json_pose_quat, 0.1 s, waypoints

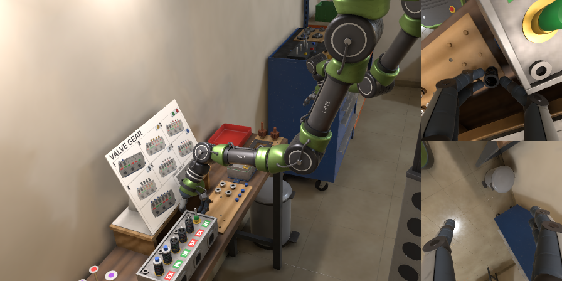R 559 -414 959, 27 -10 -96, 96 -1 27, 126, tips 0 -75 146, 12 74 147, -12 74 147. L 525 416 892, -1 -2 -100, 28 96 -3, 26, tips 0 22 146, 12 -21 147, -12 -21 146. Base. Camera -413 1164 1867, 64 -58 -50, -70 -71 -8
{"right": {"position": [0.559, -0.414, 0.959], "rotation": [0.129, 0.707, 0.692, 0.063], "gripper": 0.126, "thumb": [0.000, -0.075, 0.146], "index": [0.012, 0.074, 0.147], "middle": [-0.012, 0.074, 0.147]}, "left": {"position": [0.525, 0.416, 0.892], "rotation": [0.003, -0.143, -0.990, 0.012], "gripper": 0.026, "thumb": [0.000, 0.022, 0.146], "index": [0.012, -0.021, 0.147], "middle": [-0.012, -0.021, 0.146]}, "base": [0.000, 0.000, 0.000]}

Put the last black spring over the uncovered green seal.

{"right": {"position": [0.560, -0.414, 0.959], "rotation": [0.126, 0.707, 0.693, 0.062]}, "left": {"gripper": 0.025, "thumb": [0.000, 0.020, 0.146], "index": [0.012, -0.019, 0.147], "middle": [-0.012, -0.019, 0.146]}}
